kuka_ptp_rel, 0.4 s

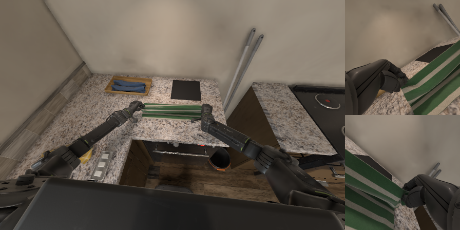R joints 38 28 -70 77 -29 -50 95, 632 -151 983, 52 -6 -85, 85 -9 52, 0, tips 9 47 99, 19 41 103, 3 51 106, -10 41 102, -23 43 92. L joints 21 43 -42 76 9 -2 53, 606 262 987, 48 -30 -82, -85 9 -53, 0, tips 14 -45 101, 20 -48 107, 3 -45 105, -10 -39 102, -23 -41 92. Torso joints 945. Base. Head 6 54. Camera 127 8 1605, 58 6 -81, 10 -100 0

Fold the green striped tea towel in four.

R: PTP_REL {A1 -3.05, A2 -0.66, A3 -0.04, A4 -1.74, A5 -7.02, A6 0.29, A7 5.48}
L: PTP_REL {A1 -4.57, A2 -3.32, A3 4.80, A4 -2.31, A5 -2.38, A6 3.97, A7 -3.09}
